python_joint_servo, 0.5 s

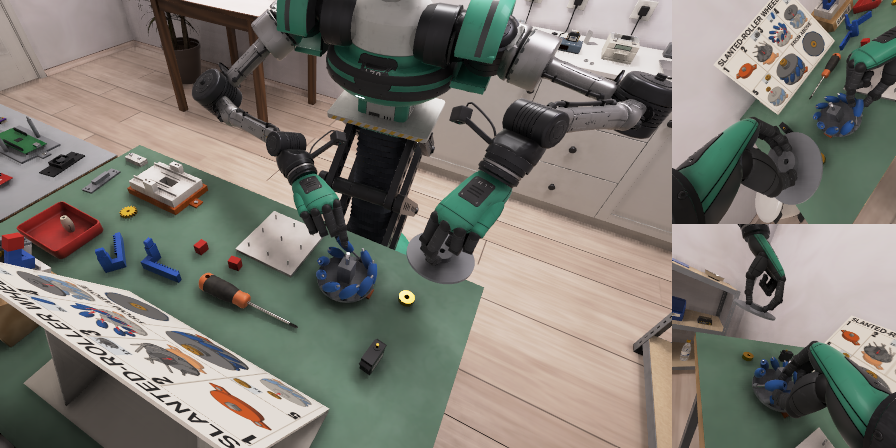R joints 50 37 -65 115 31 -32 38, 470 85 886, 19 51 -84, 65 58 50, 5, tips 15 32 124, 16 59 125, 7 45 62, -10 43 56, -22 42 51. L joints 63 79 -50 120 79 -62 14, 488 265 970, 0 0 -100, -90 44 0, 26, tips 15 -26 124, 24 -66 125, 6 -68 125, -11 -43 56, -22 -42 51. Torso joints 230. Base. Camera 935 265 1408, -66 -28 -69, -42 91 4
right.servo_j([0.865, 0.647, -1.135, 2.006, 0.539, -0.554, 0.656])
right.gripper.move(0.005)
right.move_thumb(0.015, 0.032, 0.124)
right.move_index(0.016, 0.059, 0.125)
right.move_middle(0.007, 0.045, 0.062)
right.move_ring(-0.010, 0.043, 0.056)
right.move_little(-0.022, 0.042, 0.051)
left.servo_j([1.107, 1.373, -0.866, 2.088, 1.377, -1.088, 0.244])
left.gripper.move(0.026)
left.move_thumb(0.015, -0.026, 0.124)
left.move_index(0.024, -0.066, 0.125)
left.move_middle(0.006, -0.068, 0.125)
left.move_ring(-0.011, -0.043, 0.056)
left.move_little(-0.022, -0.042, 0.051)
torso.move(0.230)
base.move(0.000, 0.000, 0.000)

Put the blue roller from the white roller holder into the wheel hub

right.servo_j([0.844, 0.613, -1.139, 1.980, 0.501, -0.552, 0.659])
right.gripper.move(0.000)
right.move_thumb(0.016, 0.043, 0.120)
right.move_index(0.018, 0.047, 0.121)
right.move_ring(-0.010, 0.043, 0.055)
right.move_little(-0.021, 0.042, 0.051)
left.gripper.move(0.012)
left.move_thumb(0.016, -0.045, 0.119)
left.move_index(0.023, -0.057, 0.123)
left.move_middle(0.006, -0.059, 0.122)
left.move_ring(-0.010, -0.042, 0.056)
left.move_little(-0.021, -0.041, 0.051)
